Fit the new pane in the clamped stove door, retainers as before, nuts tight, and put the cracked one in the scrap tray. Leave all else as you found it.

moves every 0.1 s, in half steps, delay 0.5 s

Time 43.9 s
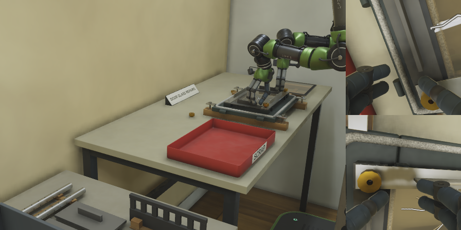C519 R630619706492597476469475409034t500474645i512524647m488525646e715558700 L589619648479597486581525552034t500526645i512476646m488475646e651558590

R458500528 L482500544
hold
R490500503502502499500 L494500506
Lt500498500
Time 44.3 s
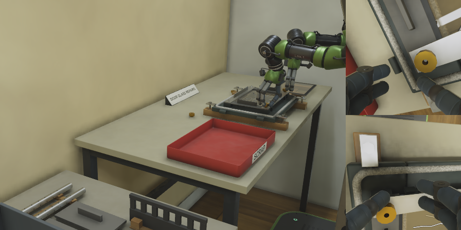C519 R642618707489597477460475412033t500475646i512524647m488525646e726555699 L600618642477597488586526544033t500526645i512476646m488475646e659555582

Rt500502499
R496498498 L497500502t500497499
R468498498t500503499 L474500518
R442498493 L450500533
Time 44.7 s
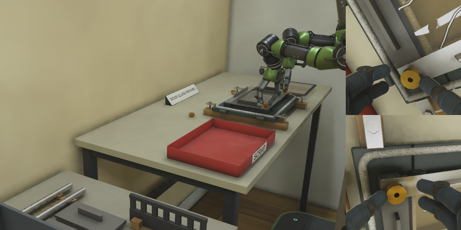C519 R637618712488597477455474415035t500472646i512524647m488525646e721556696 L598618649477597489588526539036t500528646i512476646m488475646e654557583

R446498472 L439500511t500496500
R475500447t500506499 L448500473500500500500
R530500442t500503500 L489500435t500499500
R573500454t500500501 L531498423t500501500
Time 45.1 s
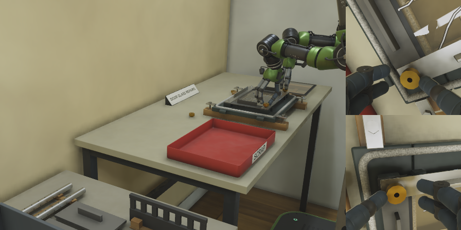C519 R637618712488597478454475415036t500472646i512524647m488525646e720557696 L598618649476597489588526539035t500528646i512476646m488475646e653557584

R586498495t500498501 L568498447
R572500534t500495501 L581500486t500504501
R520500549 L545498529
R466500541 L497500553
